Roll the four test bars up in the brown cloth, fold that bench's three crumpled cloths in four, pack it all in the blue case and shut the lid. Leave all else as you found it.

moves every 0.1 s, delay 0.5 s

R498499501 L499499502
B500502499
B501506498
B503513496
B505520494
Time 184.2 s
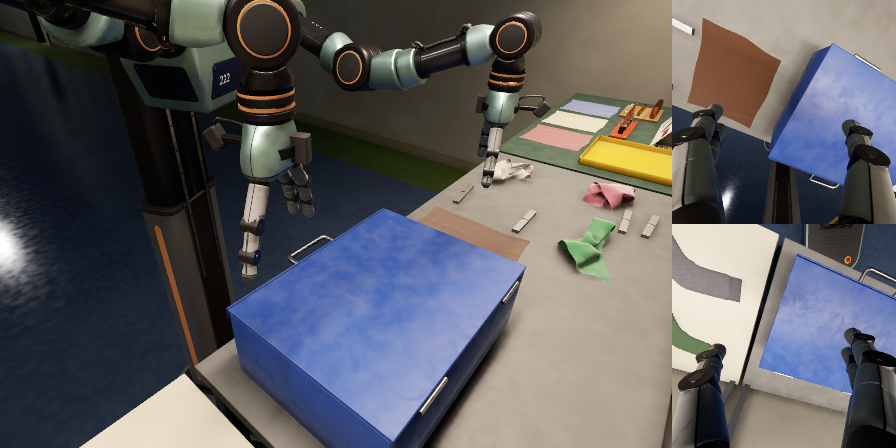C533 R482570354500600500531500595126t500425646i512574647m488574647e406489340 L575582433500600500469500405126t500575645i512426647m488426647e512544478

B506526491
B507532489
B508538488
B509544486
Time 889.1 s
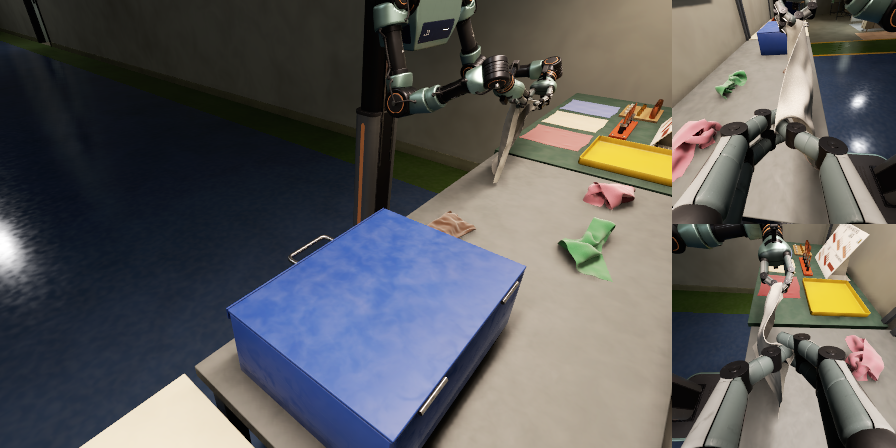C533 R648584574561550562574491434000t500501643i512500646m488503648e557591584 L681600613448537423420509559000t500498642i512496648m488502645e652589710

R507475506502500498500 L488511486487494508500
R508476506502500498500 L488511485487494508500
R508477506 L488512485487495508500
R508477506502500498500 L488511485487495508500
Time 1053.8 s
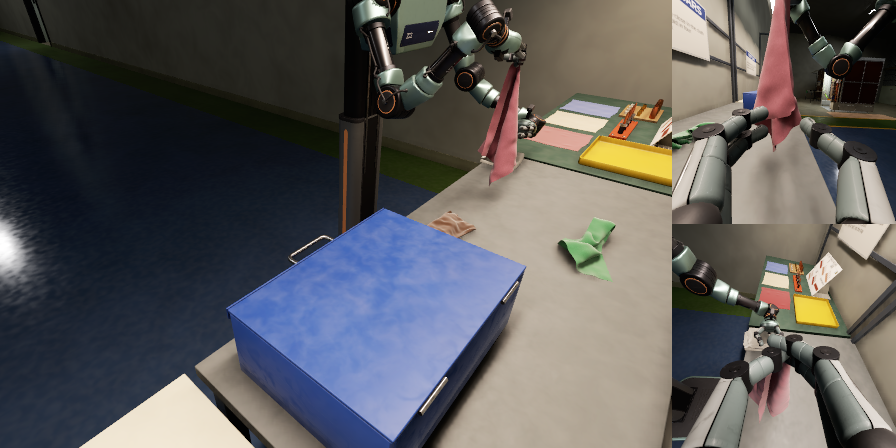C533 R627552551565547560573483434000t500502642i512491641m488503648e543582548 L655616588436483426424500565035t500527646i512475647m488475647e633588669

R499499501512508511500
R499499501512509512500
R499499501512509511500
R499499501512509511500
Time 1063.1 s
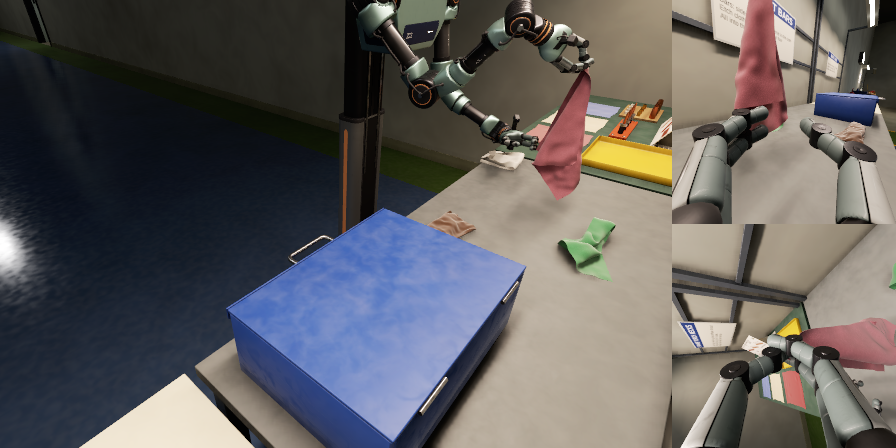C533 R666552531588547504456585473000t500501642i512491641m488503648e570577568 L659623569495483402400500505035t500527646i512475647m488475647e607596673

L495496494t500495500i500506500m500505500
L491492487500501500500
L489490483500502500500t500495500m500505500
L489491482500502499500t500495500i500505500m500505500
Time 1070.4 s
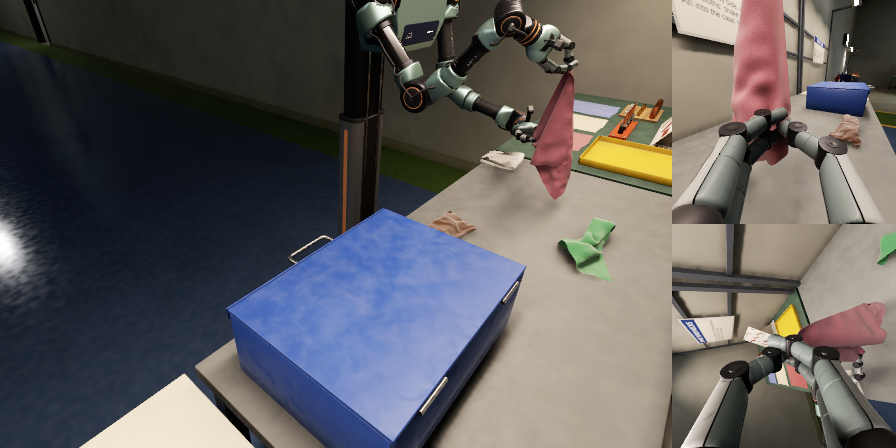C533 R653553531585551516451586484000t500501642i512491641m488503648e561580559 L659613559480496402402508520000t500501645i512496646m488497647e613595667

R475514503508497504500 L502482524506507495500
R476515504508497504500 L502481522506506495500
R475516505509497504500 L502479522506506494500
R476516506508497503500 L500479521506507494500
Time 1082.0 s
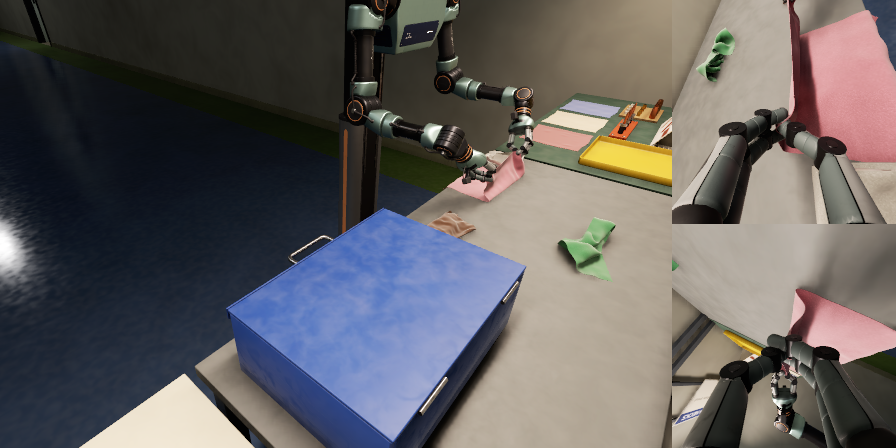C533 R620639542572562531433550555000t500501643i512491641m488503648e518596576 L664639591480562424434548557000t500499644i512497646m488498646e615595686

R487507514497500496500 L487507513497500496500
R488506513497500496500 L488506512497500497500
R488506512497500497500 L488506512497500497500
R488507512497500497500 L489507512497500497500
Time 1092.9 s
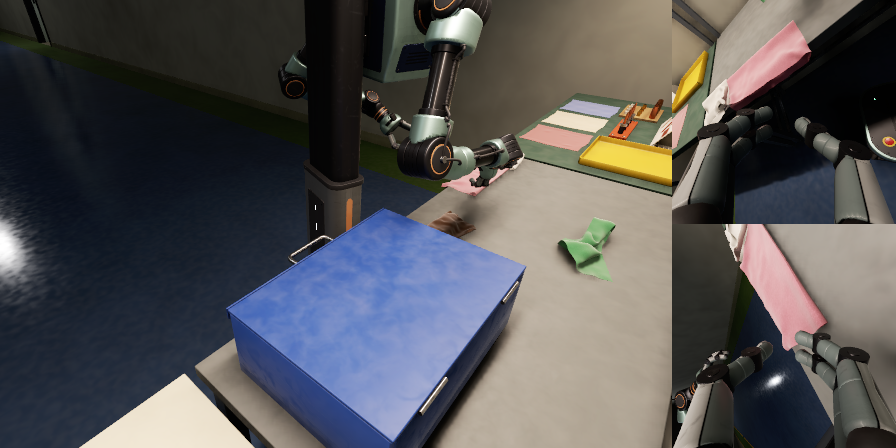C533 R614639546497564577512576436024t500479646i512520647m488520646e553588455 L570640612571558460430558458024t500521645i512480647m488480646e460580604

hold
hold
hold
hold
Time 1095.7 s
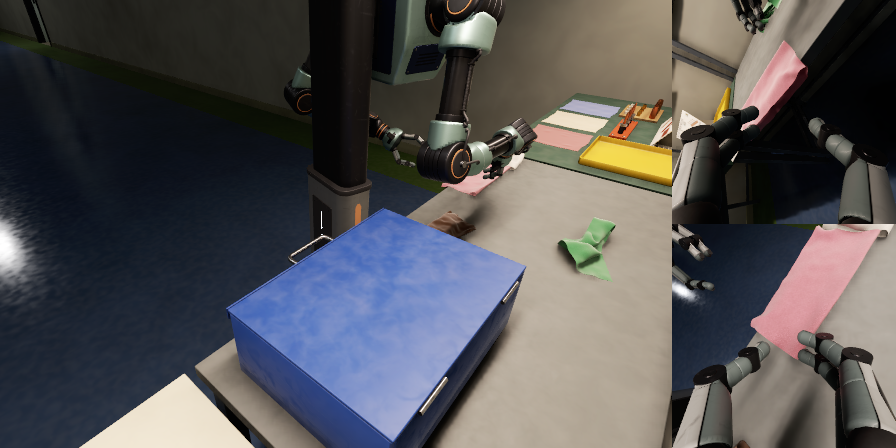C533 R617638547488576564598517497030t500476646i512523647m488523646e561592461 L576647599579541454446581478055t500537645i512465647m488465647e470589587

R500500501500485489500 L503503494502503495500
R500500501500484489500 L503503494503504496500
R501501500500484489500 L503503494503504496500
R501501500500485490500 L504503495502503496500
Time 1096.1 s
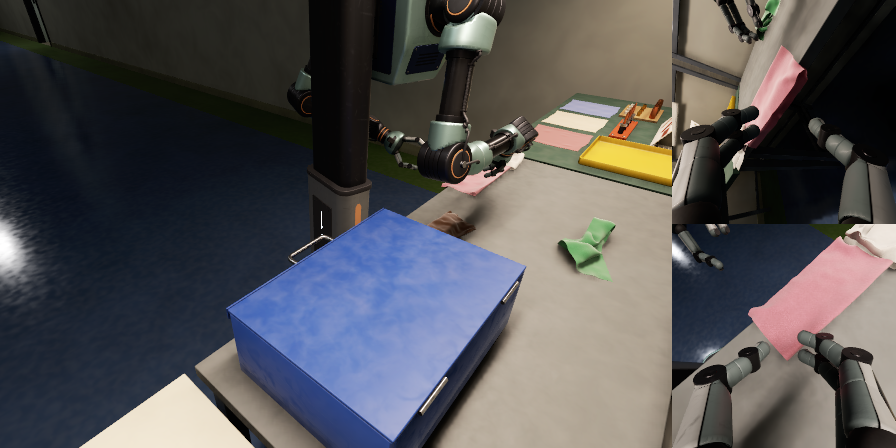C533 R618638548487578561598500520030t500476646i512523647m488523646e562593464 L578648597579537452450585484055t500537645i512465647m488465647e474590585

R500501500500490494500 L503502497501502497500
hold
hold
hold
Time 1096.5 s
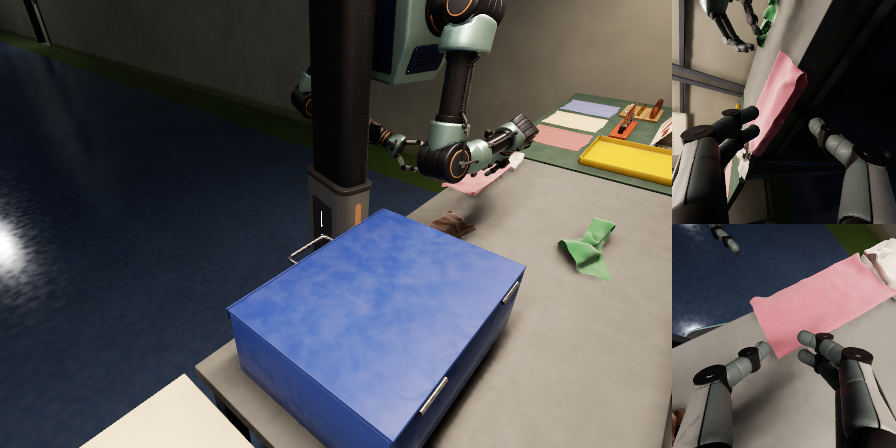C533 R618639548486580558589485542030t500476646i512523647m488523646e563594467 L580650594579534449455589489055t500537645i512465647m488465647e477592584

hold
hold
L498499500
hold
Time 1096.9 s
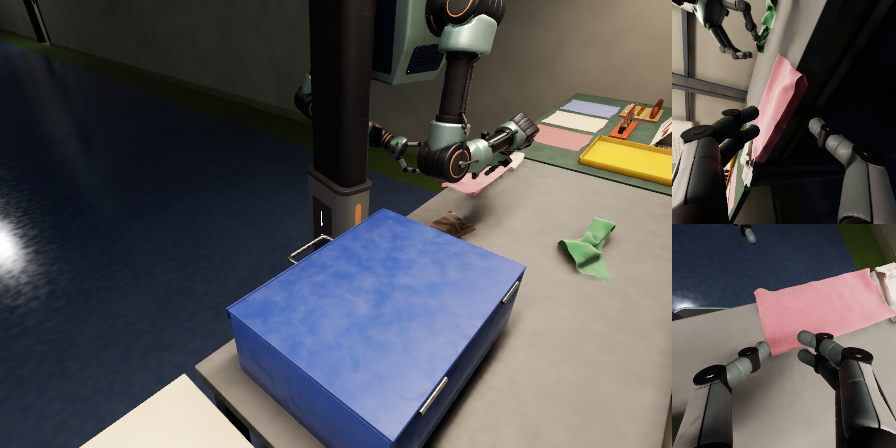C533 R618639548486581556583479552030t500476646i512523647m488523646e563594468 L581651593579532448458590491055t500537645i512465647m488465647e479592584

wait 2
R500500500500493495500 L501501497501501498500
R501501500500486491500 L503503495502502496500
R501501501500483490500 L505503494502503496500
R501501500500483490500 L505502494502504496500
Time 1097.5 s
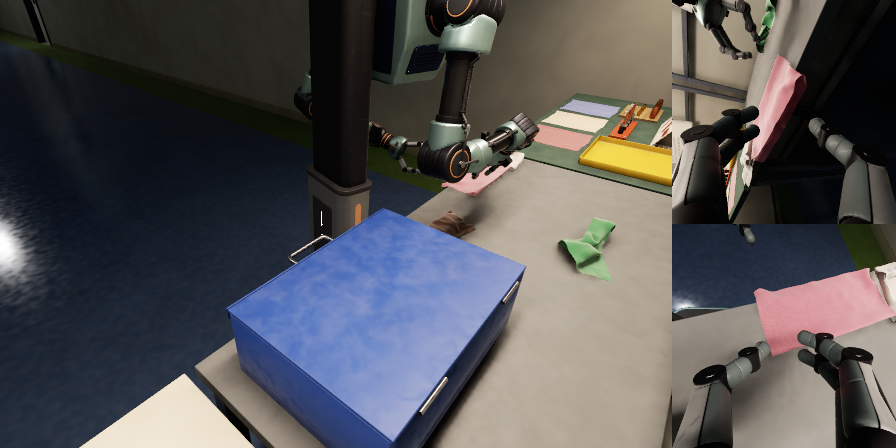C533 R618639548486581556583479552030t500476646i512523647m488523646e563594468 L580650593579532448458590491055t500537645i512465647m488465647e478592584

R501501500501483490500 L504503494502504495500
R500501500501484490500 L503503494502503495500
R500501501500484490500 L503503494502503495500
R500501501500483490500 L504503494503503496500
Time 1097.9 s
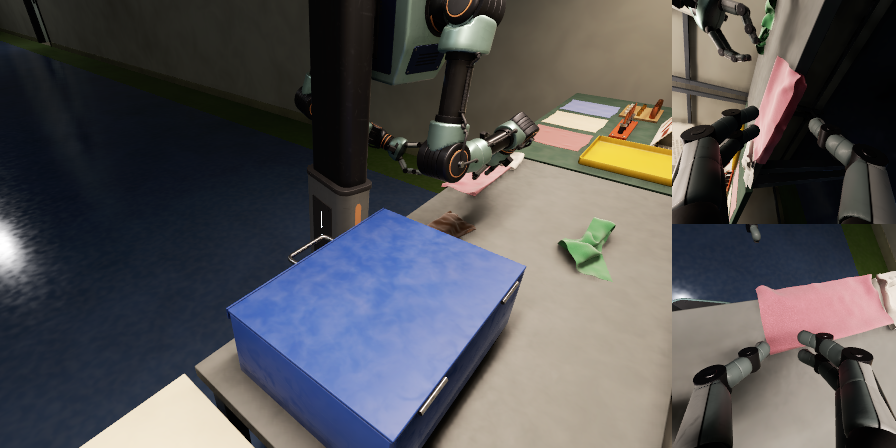C533 R619640548485583555574472562030t500476646i512523647m488523646e564595470 L581651592579530447461592494055t500537645i512465647m488465647e480593584

R501502501500482491500 L504503494503503496500
R501503500500483492500 L504503494502503496500
R501502500501483491500 L504503494502504495500
R500502500501483491500 L504503494502504495500
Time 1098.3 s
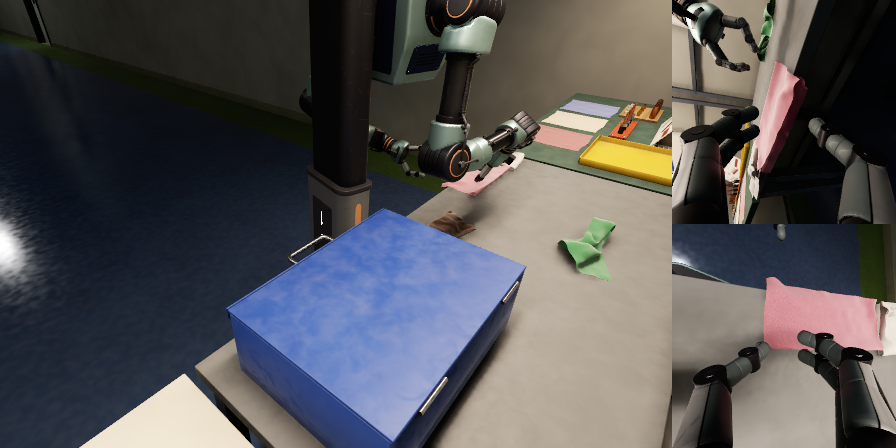C533 R619640548485584552552462577030t500476646i512523647m488523646e564595472 L583653590578526443467594498055t500537645i512465647m488465647e484594584

R500502500501483492500 L503503495502503496500
R500502501501483492500 L503503494502503496500
R501502500500483491500 L504503494503503496500
R501502500500483491500 L504503494502503496500
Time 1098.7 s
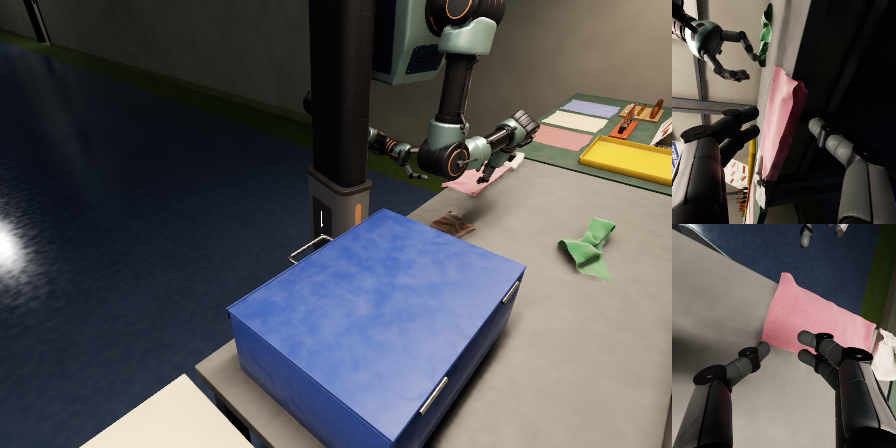C533 R620642549483586548525457587030t500476646i512523647m488523646e565596475 L585654587577523441473596503055t500537645i512465647m488465647e488595584

R500503500501482492500 L504503493502503497500
R500503501501482492500 L504504493502502497500
R500503501501482492500 L505504492
R501504500501482493500 L505504492501501498500
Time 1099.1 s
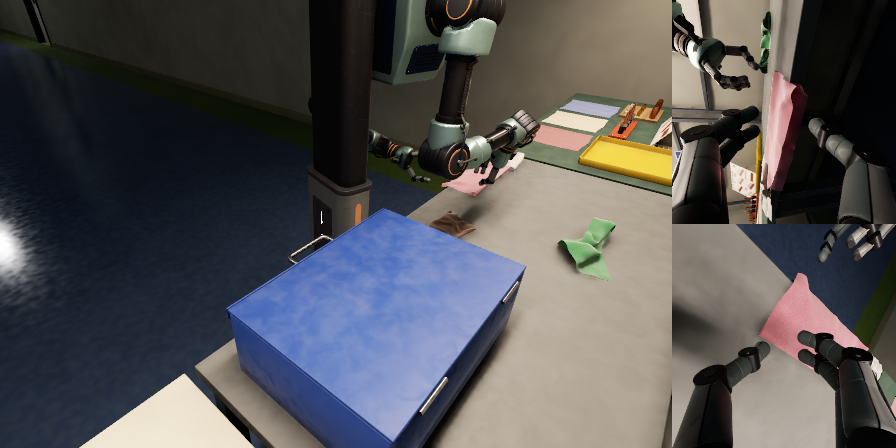C533 R620643549483588545498454589030t500476646i512523647m488523646e565596478 L587656585576520438480598507055t500537645i512465647m488465647e492596584

R501504500501482493500 L505505492
R501504500501482493500 L506504492500501499500
R500504500501482493500 L506504491
R500503500501482493500 L505505490
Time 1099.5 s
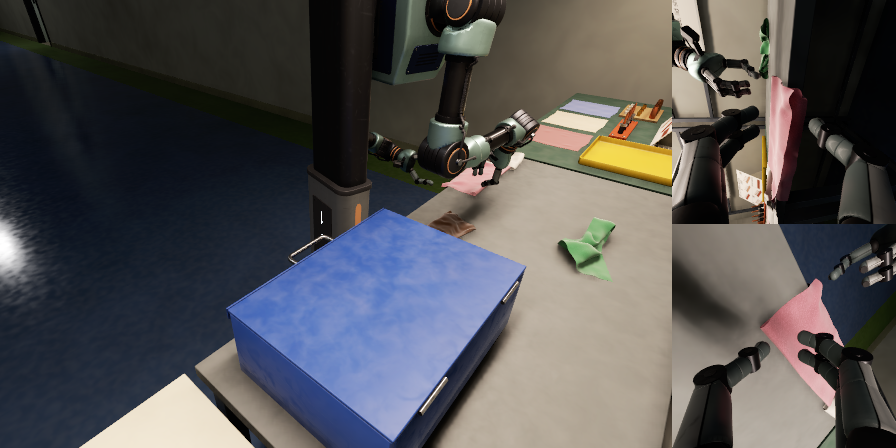C533 R621644549482589541469455584030t500476646i512523647m488523646e565596481 L589658582574518436485598511055t500537645i512465647m488465647e496596584

R500503500501483493500 L505506490
R500503500501484493500 L505505491
R500502500501489496500 L503502495
L501501498
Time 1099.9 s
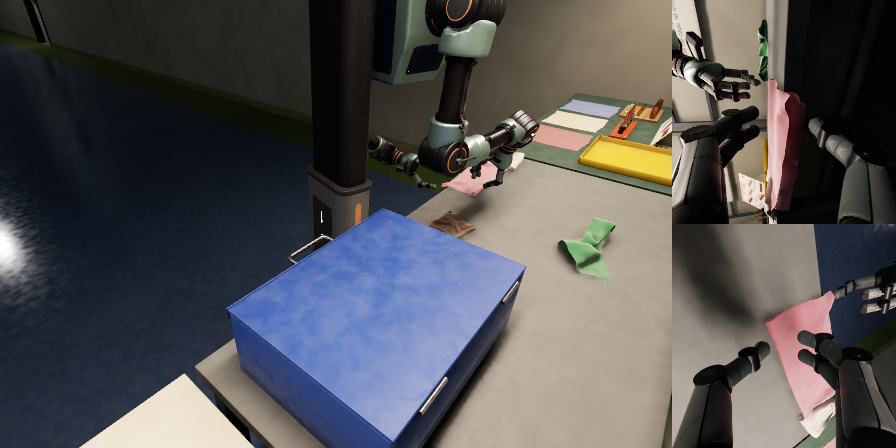C533 R621646549481591538444458571030t500476646i512523647m488523646e567597483 L592660579574517435487599511055t500537645i512465647m488465647e500597583

hold
L499499499
hold
hold
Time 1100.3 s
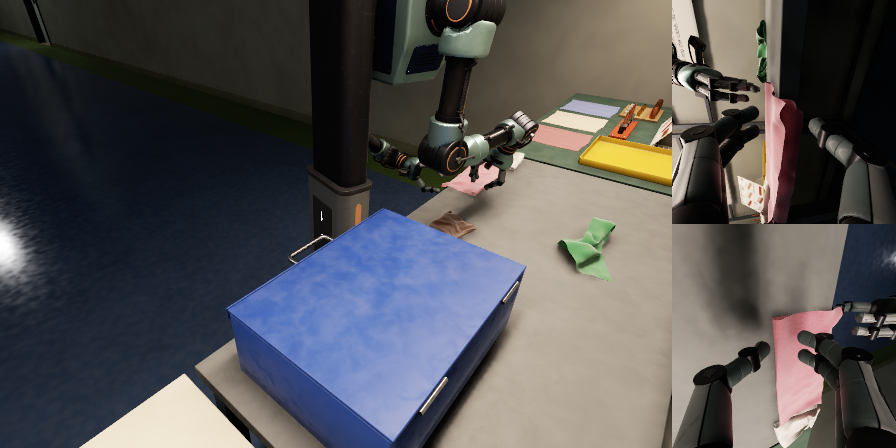C533 R622648550481592535425464555030t500476646i512523647m488523646e567597485 L594662575574517435487599511055t500537645i512465647m488465647e503597582

R498505501499502499500t500502500i500498500m500499500 L502501497t500503500i500496500m500496500
R498510502498503499500t500506498i500495498m500496499 L506503493
R497511502t500503499i500498499m500499500 L508503491t500503500
R498510501499502500500t500506498i500495499m500495499 L509502491
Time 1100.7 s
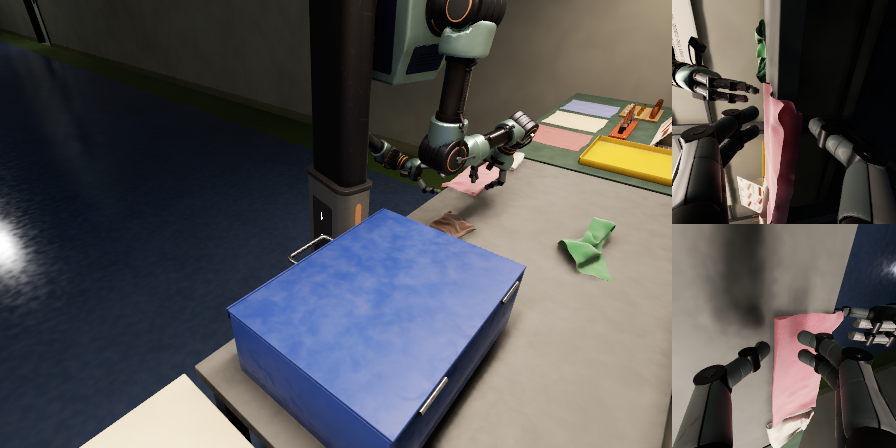C533 R622648550480592534424464553030t500476646i512523647m488523646e567597485 L594662575574517435487598511055t500537645i512465647m488465647e503597582

R498509500t500498501i500501501m500500501 L509501491
R499508500 L508500491
R499504500 L505499494
R499501500 L502499498
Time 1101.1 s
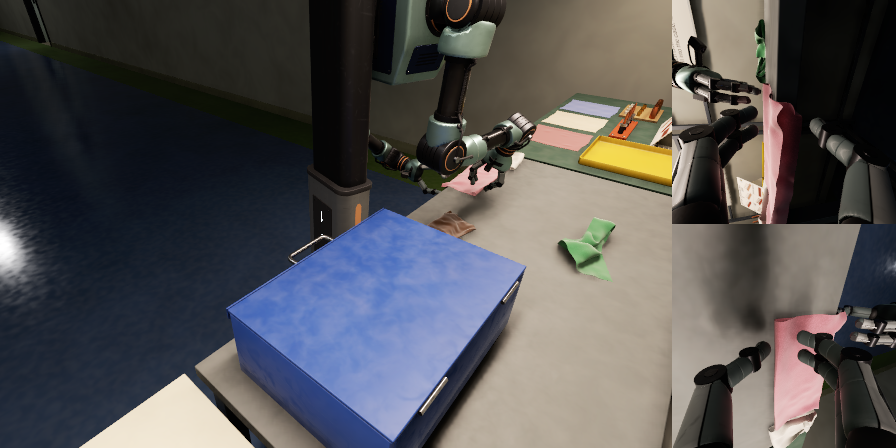C533 R621651550482593533425465556025t500479645i512520646m488521646e565597487 L596663573574517435487599511060t500539645i512462647m488462647e505597581

Ri500501500
hold
Rt500503501i500496500m500495500 Lt500496500i500504500m500504500
R498500501t500504501i500495500m500494500 L499498500t500495500i500505500m500505500
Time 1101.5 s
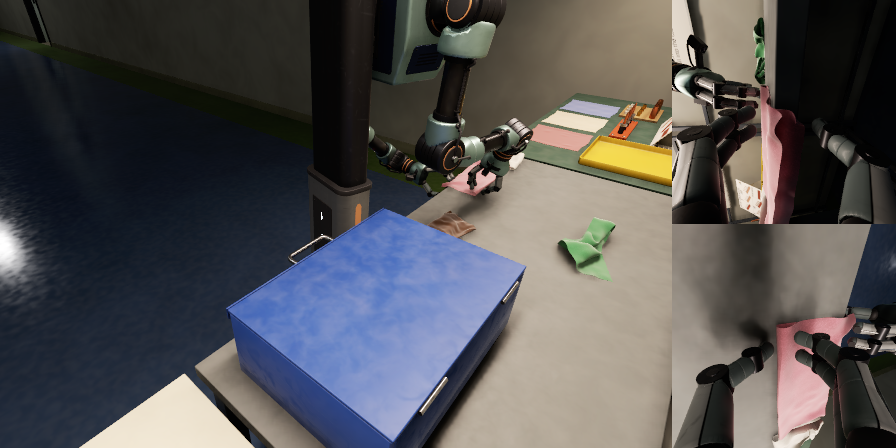C533 R621655550482593533426465557024t500479645i512520646m488521647e565597487 L600664569574517435487599511062t500540645i512461647m488461646e508597580

R497501502t500504500 L499496500t500495500i500505500m500505500
R496501502t500505500i500495500m500494500 L498496500t500495500i500505500m500505500
R496501502t500505500i500495500m500494500 L498496500t500495500i500505500m500505500
R497500502t500504500i500495500m500494500 L498496500t500495500i500505500m500505500
R497500502t500505500i500495500m500494499 L498495500t500495500i500505500m500505500
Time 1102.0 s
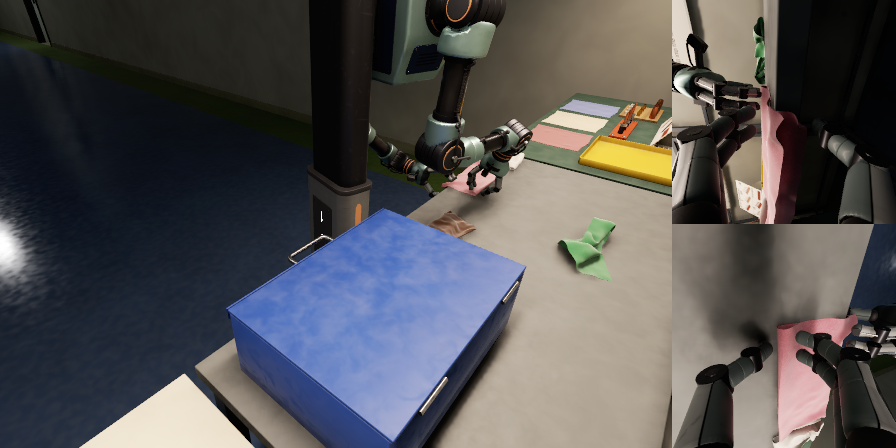C533 R621655551482593533426466557022t500480645i512519647m488519647e565597488 L600664569574517435487598511059t500538645i512462647m488463647e508597580

R497500502t500505500i500495500m500494499 L499495500t500495500i500505500m500505500
R497500502i500495500m500494500 L499496500t500495500i500505500m500505500
R497500502t500505500i500495500 L499496500t500495500i500505500m500505500
R497500501t500505500i500494500m500495500 L498496500t500495500i500505500m500505500
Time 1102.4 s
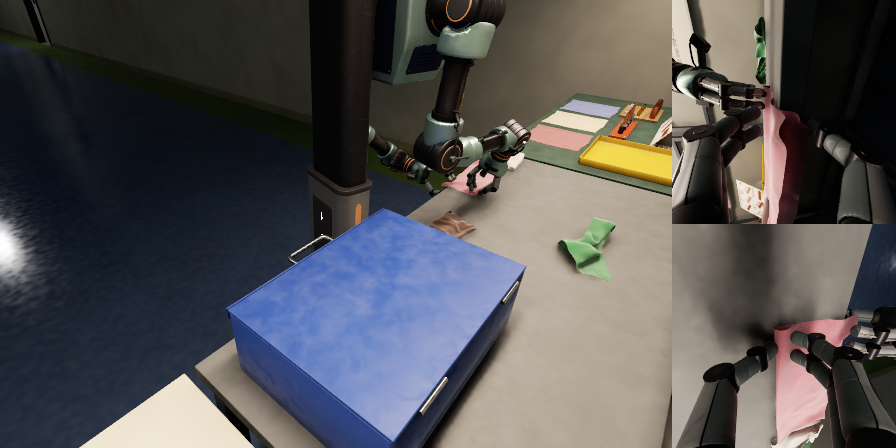C533 R620656551482593533426465557009t500487645i512513647m488512647e564597489 L600662570574517435487598511047t500532645i512468647m488468647e507597579

Ri500494500m500494500 L499496500t500499500i500505500m500505500
R498501500t500501499i500493499 L499495500i500505500m500505500
Rt500508496i500492496m500492496 L499494500i500505500m500505500
Rt500521489i500483491m500482490 L498494500t500497499i500505500m500505500
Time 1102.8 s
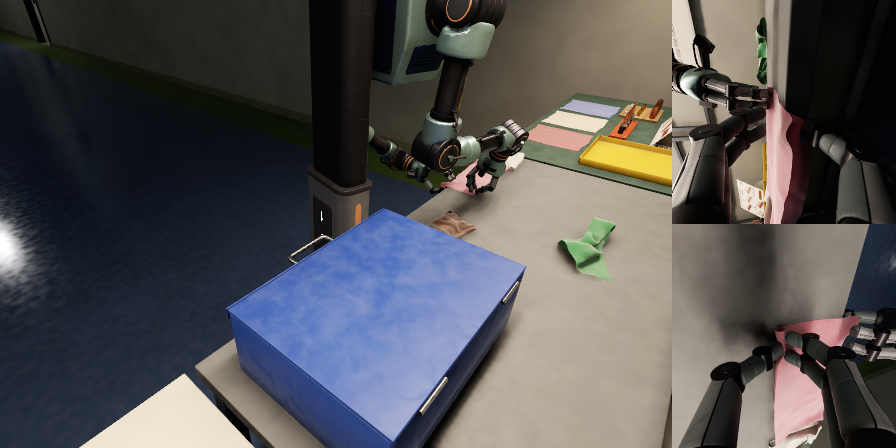C533 R619656553482593533426465557000t500491646i512509647m488506647e563596490 L600661570574517435487598511036t500527645i512474647m488474647e506597578

Rt500531481i500476486m500475485 L498495500t500498499i500505500m500505500
Rt500533479i500474485m500472484 L499496500i500505500m500505500
L499497500i500505500m500505500
L499496500i500506500m500505500
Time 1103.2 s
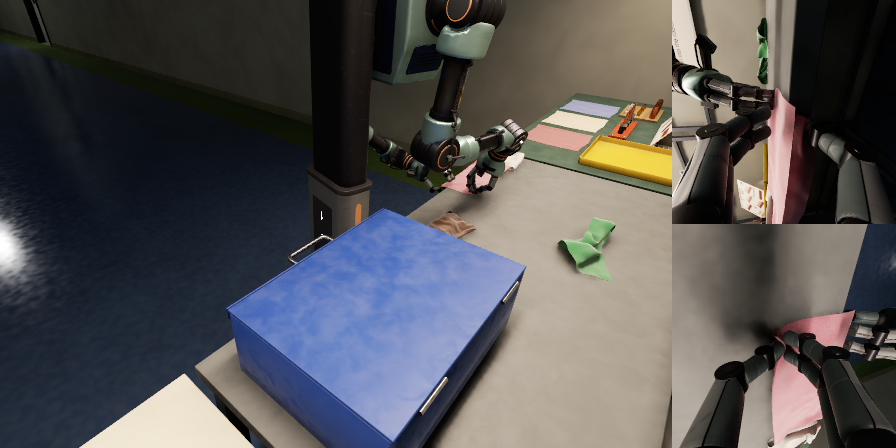C533 R619656553482593533426466557000t500491646i512506648m488505649e563596490 L599660570574518435487598511034t500530647i512479647m488480647e505596578

L499496500i500506500m500505500
L500496499i500506500m500505500
Li500506500m500505500
L501499498i500506500m500505500
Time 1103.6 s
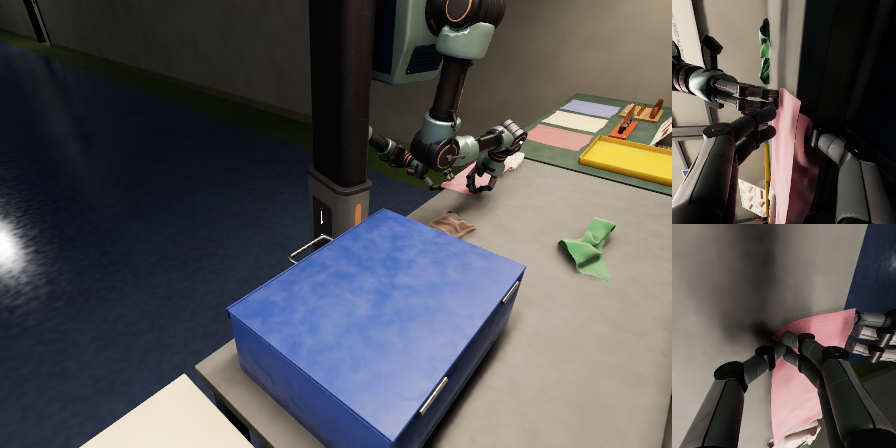C533 R619656553482593533426466557000t500493646i512505647m488506648e563596490 L599658570574517435487598511025t500527645i512485647m488485647e504596577

Li500506500m500505500
L500499499i500506500m500505500
Lm500506499
Lt500496499i500503498m500503498
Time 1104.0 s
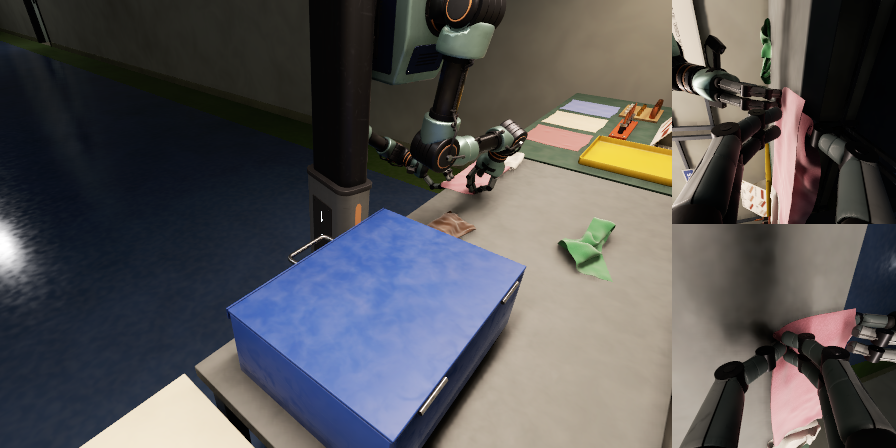C533 R618656553482593533426465557000t500493646i512505647m488506648e563596490 L599656570574517435487598511019t500527645i512492647m488491647e503596576

Lt500485496i500510494m500509495
Lt500475491i500517490m500515491
Lt500471487i500520488m500519489
Lt500476488i500517489m500517490
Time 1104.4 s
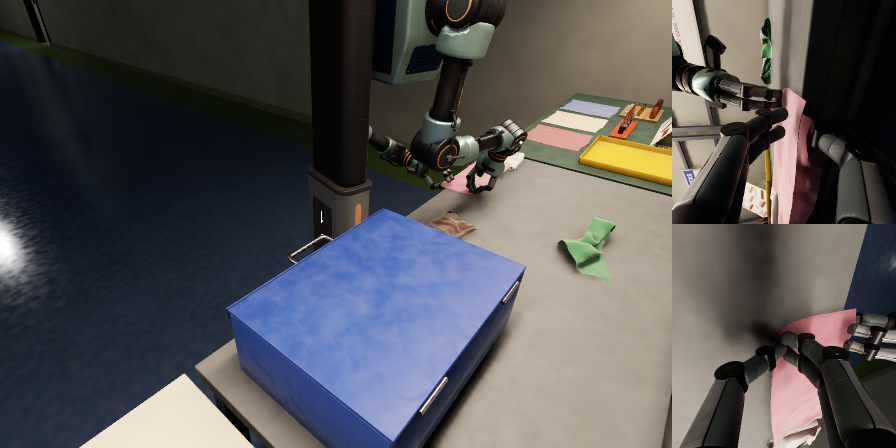C533 R618656553482593533426465557000t500493646i512505647m488506648e563596490 L599656570574517435487598511013t500527645i512498647m488496647e503596576

Li500517490
hold
hold
hold
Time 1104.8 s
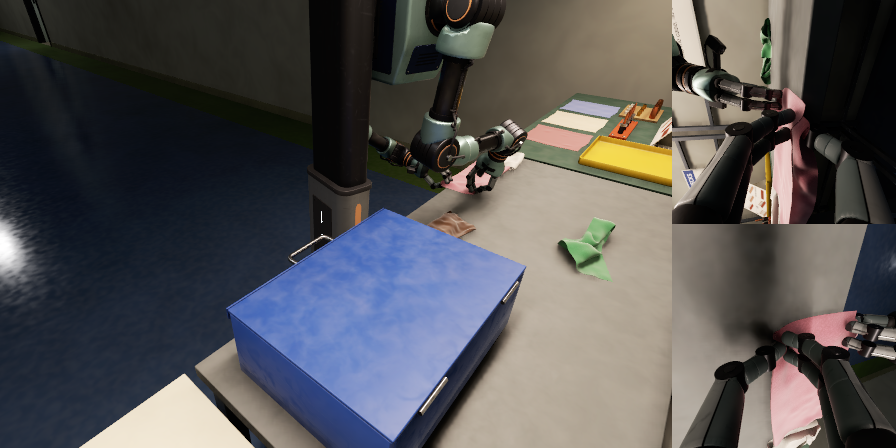C533 R618656553482593533426465557000t500493646i512505647m488506648e563596490 L599656570574517435487598511000t500517643i512505643m488504643e503596576

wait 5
R501492501501504504500 L502492501497499504500
R503485502501508508500 L504485503494498508500
R506481503501511509500 L504482503492498510500
R505482502501511509500t500526484i500478488m500476487 L504483503491498510500
R504483503501511509500t500521489i500483491m500481490 L503484503491497510500
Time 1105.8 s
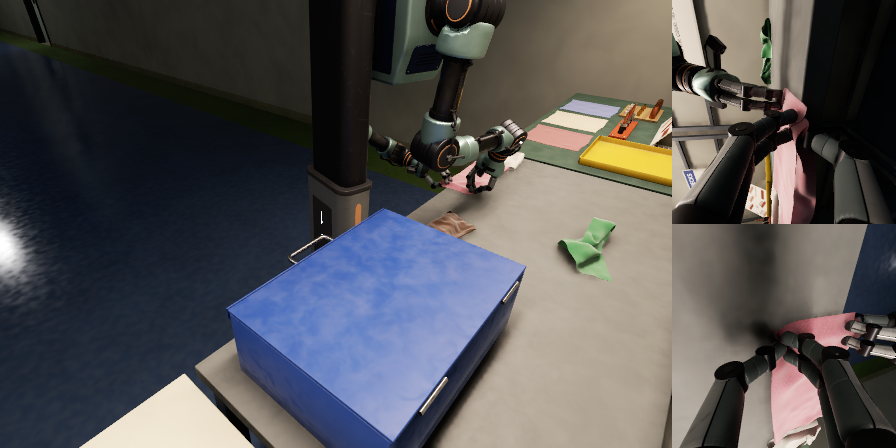C533 R618656553482593533426465557000t500494646i512505647m488506648e563596490 L599656570574517435487598511000t500516643i512506643m488505643e503596576

R503484503500512510500t500516493i500486494m500485493 L502484504492497509500m500516490
R502485503499513510500t500516492 L501486504493498509500
R501487503499513510500 L501487504493499510500
R500489503498512509500i500486493 L501488504494499510500
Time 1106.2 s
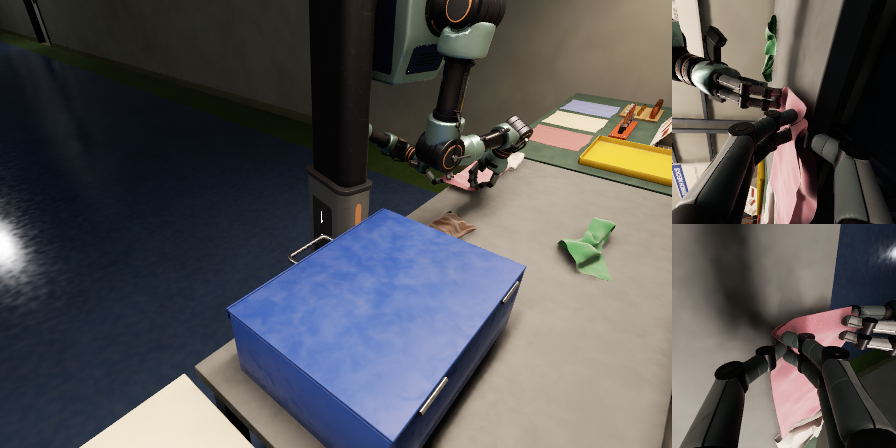C533 R620651554477590536437458565000t500494645i512505647m488505648e568597489 L601651571573520435476597502000t500516643i512506643m488505643e501596574

R500489503497512510500 L501488504494499510500
R500488503497513510500 L501488504494499510500
R500489502498513510500 L501488504494499510500
R500489502498513510500 L500488504494498510500
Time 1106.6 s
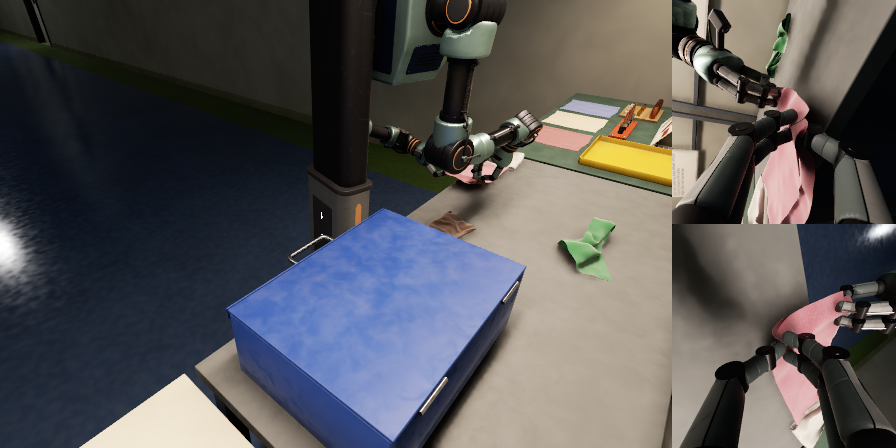C533 R621644555471587540456451575000t500493646i512506648m488505648e572597488 L602645573573523435462592491000t500516643i512506643m488505643e500596573

R500489502498512510500 L500488503494498509500
R500489503497512509500 L500489503494499509500
R499489503497513510500 L501489504494499510500
R498488503497513510500 L500488505494499510500
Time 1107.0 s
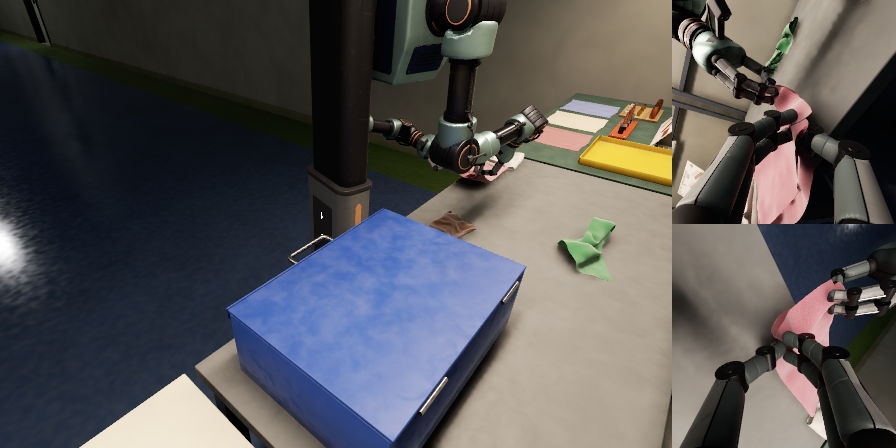C533 R621640557467584543478449583000t500493646i512506648m488505648e575597487 L603641575570528434449584482000t500516643i512506643m488505643e500596573

R497488503498512510500 L498488504495498510500
R494489503498512510500 L496487505496497510500
R491488503498513510500 L493487505496497511500
R489488503498513510500 L492487505496497511500
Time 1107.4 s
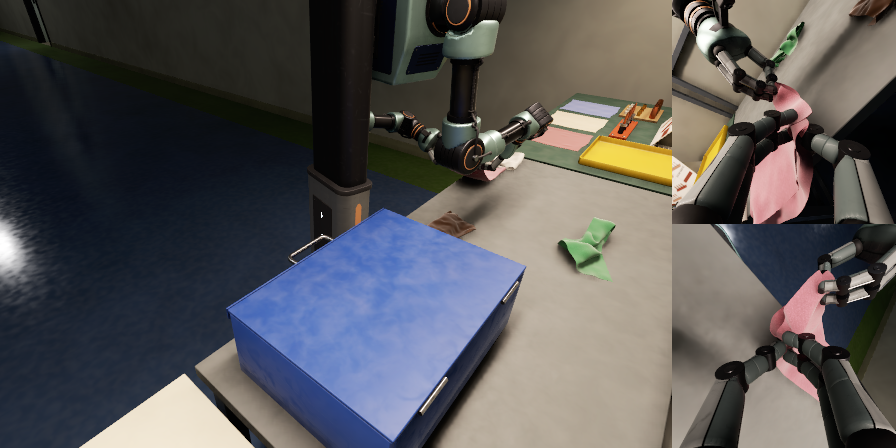C533 R622635558463581546501451587000t500494646i512506648m488505648e578597487 L603636576567532433438574474000t500516642i512506643m488505643e501596574

R489488504498513510500 L491487505496496511500m500516490
R489488504498513510500 L491487506496496511500
R489488503498513510500 L491487506496496512500
R489488503498513510500 L492487505496496512500
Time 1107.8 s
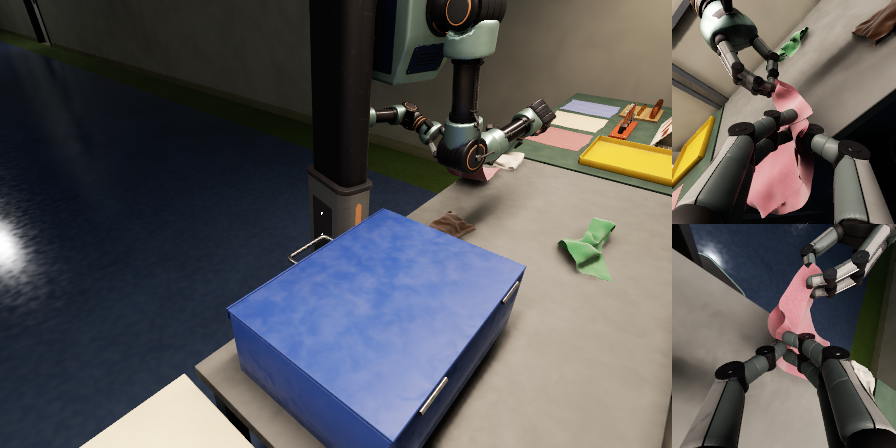C533 R620631560460577550524456587000t500494646i512506648m488505648e578597486 L603631579564537433429562466000t500516642i512506643m488505643e500596574

R489489503498512510500 L491488505496496511500
R488488503499513510500 L491487505496496511500
R488488504499513510500 L491487506496497511500
R488488504498512510500 L492487506496497511500
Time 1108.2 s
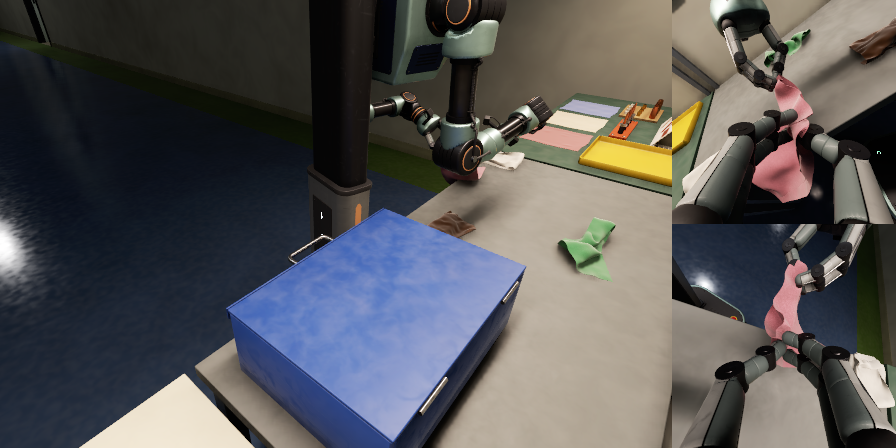C533 R616626561460573555546464581000t500494646i512506648m488505648e574597484 L599626581561543434422547459000t500516642i512506643m488505643e498596575

R489488504498512510500 L492487506496496511500
R489489503498513510500 L492487505496496511500
R489489502498512509500 L492488504496497510500
R492492501499507506500 L494492503497498507500
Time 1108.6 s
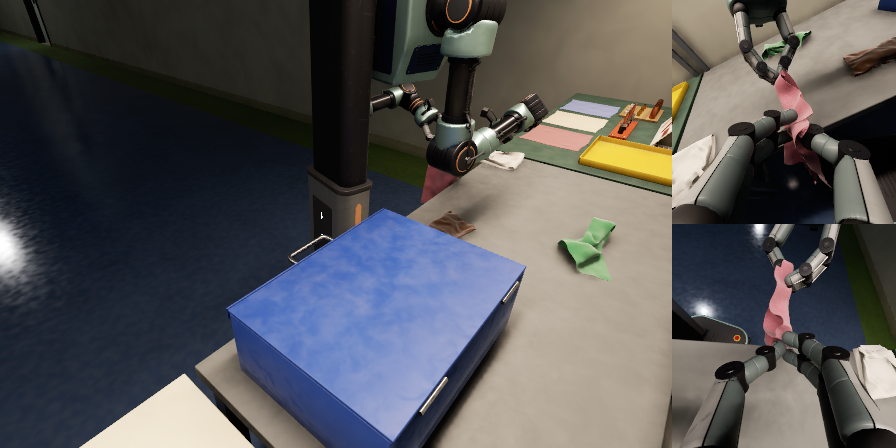C533 R611621563460568561565474571000t500494646i512506648m488505648e570597483 L596621583557550435418531452000t500516642i512506643m488506643e496596578

Lm500516490
hold
R500500499500500500500
R500499499
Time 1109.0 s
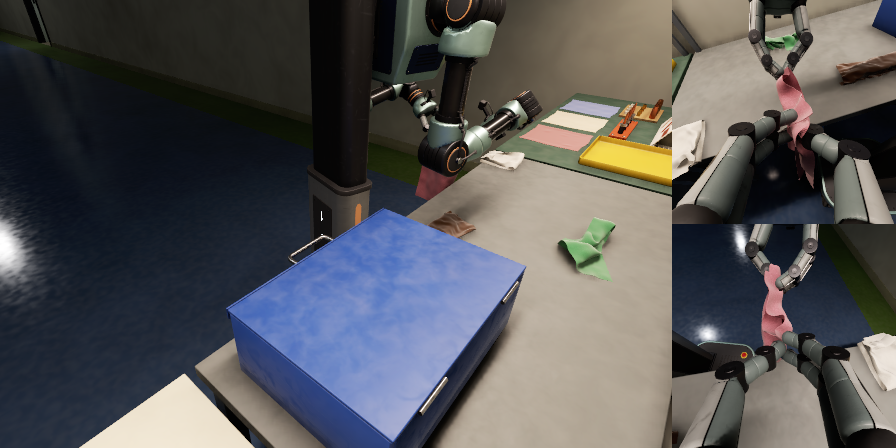C533 R607616565462565566580487559000t500494646i512506648m488505648e564596483 L592616586552555434417515446000t500516642i512506644m488506643e496596582

hold
L499498499
L499498498
hold
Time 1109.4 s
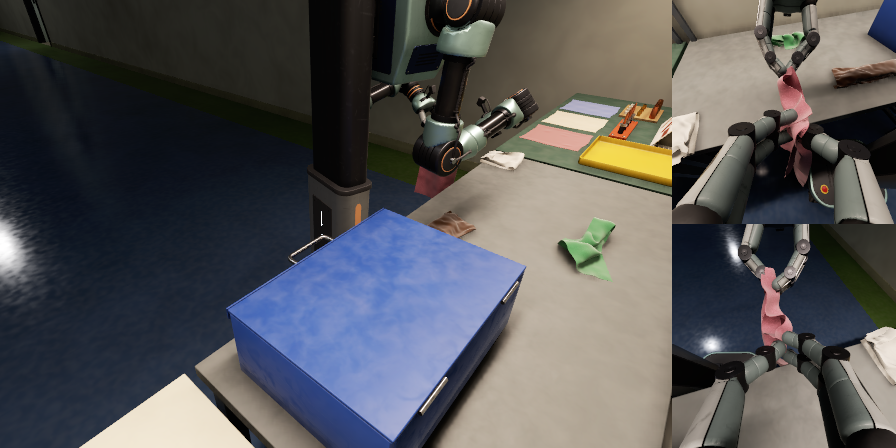C533 R606615565462564567582490556000t500494646i512506648m488505648e563596483 L591615587551555434417510445000t500516642i512506644m488506643e496596583

hold
hold
hold
hold
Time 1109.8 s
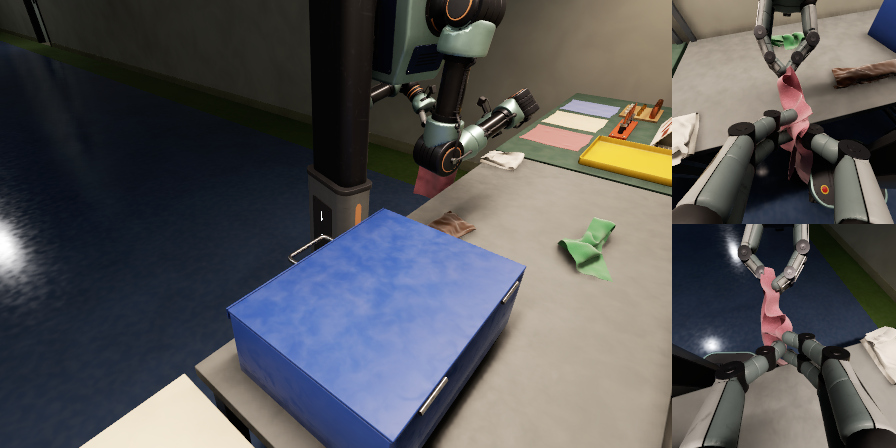C533 R606615565463564567582490556000t500494646i512506648m488505648e563596483 L591615587551555434417510445000t500516642i512506644m488506643e496596582

hold
hold
B500502498
B501506492
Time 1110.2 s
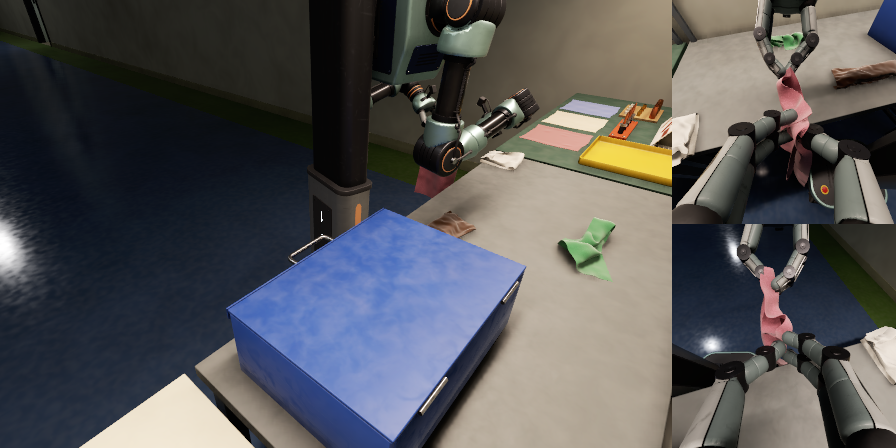C533 R606615565462564567582490556000t500494646i512506648m488505648e563596483 L591615586551555434417510445000t500516642i512506644m488506643e496596582

B503512484
B504519476
B505525468
B507531460
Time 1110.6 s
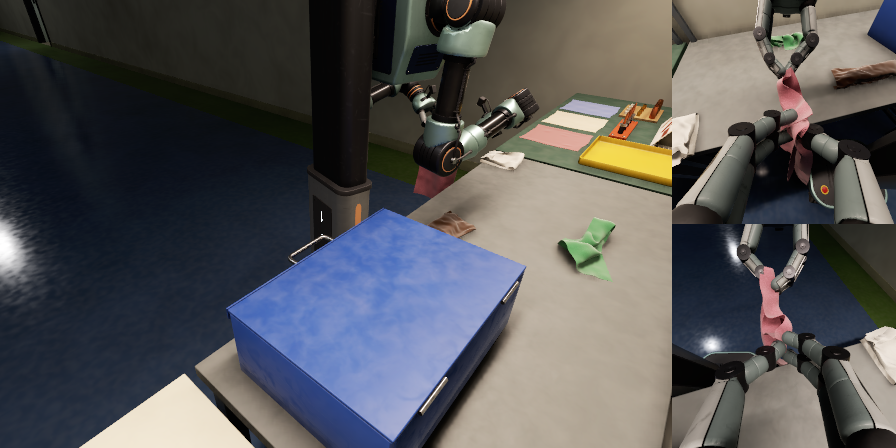C533 R606615565463564567582490556000t500494646i512506648m488505648e563596484 L591615586551555434417510445000t500516642i512506644m488506643e496596582

B509536452
B509541447
B511546440
B512550435
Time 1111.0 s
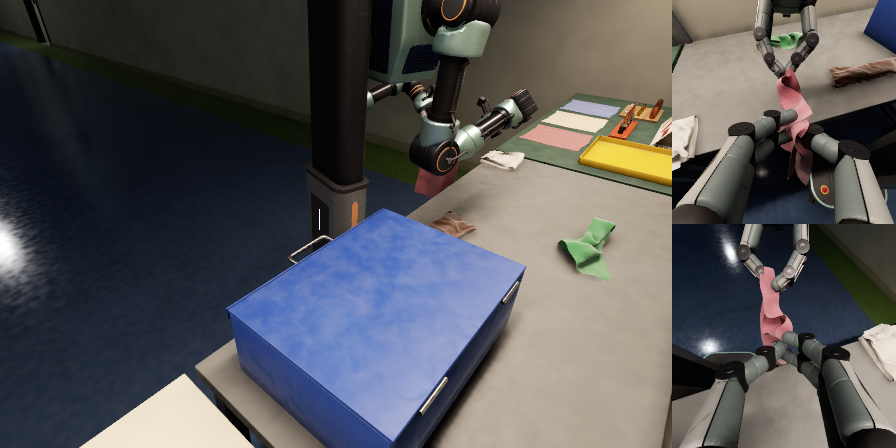C533 R606615566466564569585490551000t500494646i512506648m488505648e558596488 L593615588547556432414510449000t500516642i512506644m488506643e497596591

B514555428
L500500502 B514557425
B516559422
B517563417
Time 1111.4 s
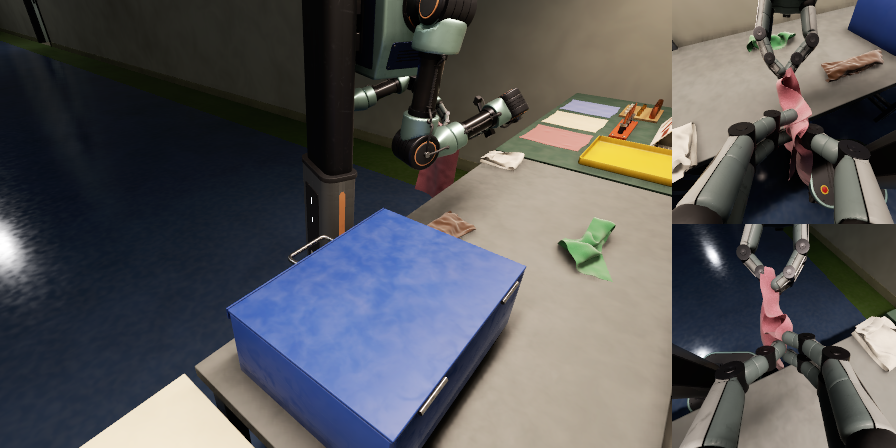C533 R605615569476564573592490539000t500494646i512506648m488505648e546596499 L595615593537556425408510462000t500516642i512506644m488506643e502596610

B517562417
B518566412
R500500501 B517565414
Li500516489 B517564415
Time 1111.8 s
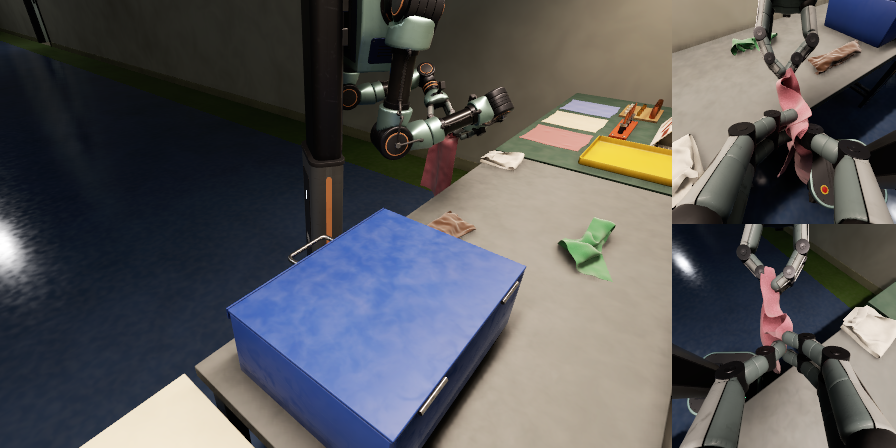C533 R605615574492564577598490518000t500494646i512506648m488505648e532596519 L600615599520555419402510482000t500515642i512506644m488505643e513596637

B518565414
B517563416
B516562418
B516560421
